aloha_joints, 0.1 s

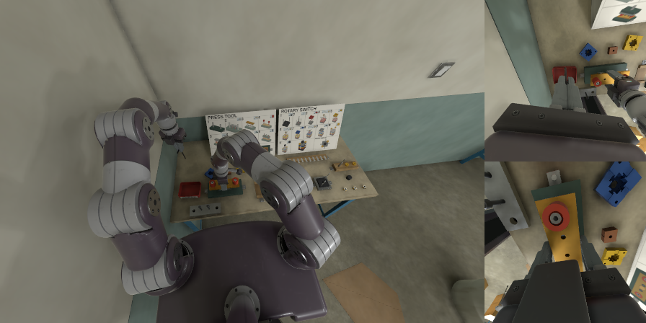R joints -31 47 38 68 1 27 -59, 431 35 78, -1 0 -100, 100 -1 -1, 56. L joints 4 32 26 67 0 54 159, 544 220 278, 1 0 -100, -31 -95 -1, 4. Torso joints 859. Camera 14 -8 883, 56 -8 -82, -14 -99 0
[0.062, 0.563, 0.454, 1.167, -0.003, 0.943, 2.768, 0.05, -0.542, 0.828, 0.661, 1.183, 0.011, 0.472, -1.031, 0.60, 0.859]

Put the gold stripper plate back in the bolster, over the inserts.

[0.062, 0.563, 0.454, 1.167, -0.002, 0.943, 2.768, 0.00, -0.540, 0.882, 0.662, 1.149, 0.009, 0.447, -1.027, 0.49, 0.859]
